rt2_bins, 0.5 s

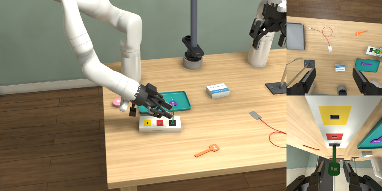R 428 -260 93, 19 80 -56, -97 23 -1, 46. L 452 79 335, 0 0 -100, 0 -100 0, 85. Camera 1242 -513 799, -78 16 -60, 21 98 -1

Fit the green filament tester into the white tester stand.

0 122 106 131 128 128 128 116 128 128 128 128 128 128 0
